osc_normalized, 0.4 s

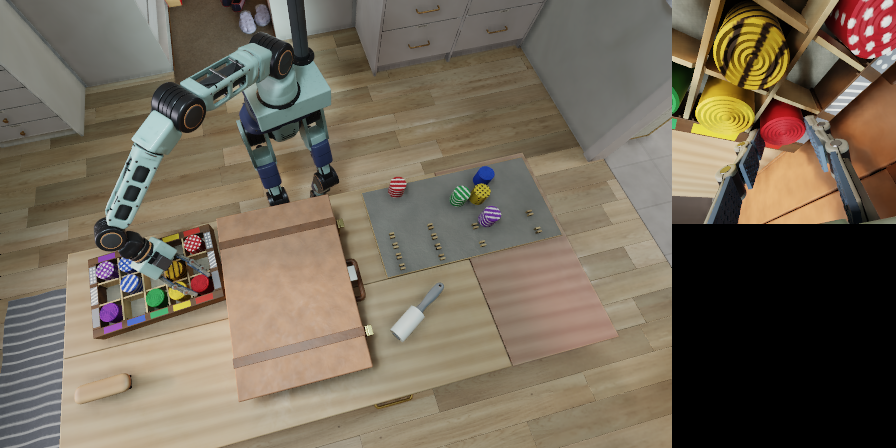R 492 -478 80, 41 32 -86, -61 80 1, 53. Base. Camera 888 -196 1116, -34 16 -93, 44 90 -1

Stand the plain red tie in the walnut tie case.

[0.002, -0.001, -0.002, 0.000, -0.004, 0.000, 0.03, 0.000, 0.000, 0.000]
